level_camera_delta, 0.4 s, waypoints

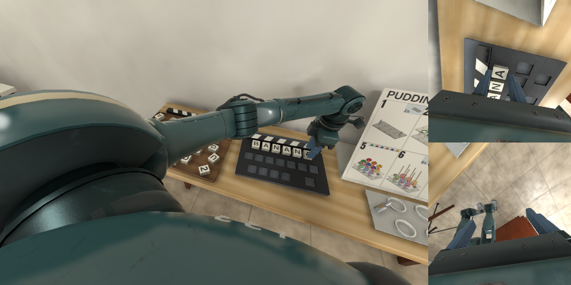R 409 262 -94, 0 100 1, 71 1 -71, 110. L 346 458 385, -1 100 2, -28 1 -96, 36. Base. Head 45 47. Camera 508, 0 73 68, 100 0 0

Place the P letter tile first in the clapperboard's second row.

R500500499500500500500 L440470500500523501504 B500500500
